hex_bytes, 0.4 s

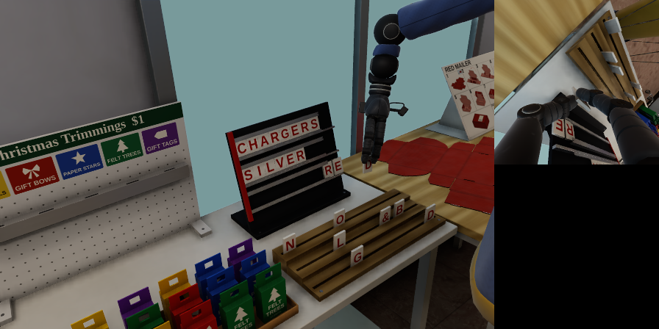R 315 503 1037, -22 91 -35, -18 -39 -90, 22, tips 0 -9 175, 15 8 177, -15 62 178. Camera 627, -4 43 90, 100 9 0

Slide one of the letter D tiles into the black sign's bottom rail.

66D49B7C36FF825868F37800800800800800800800800800
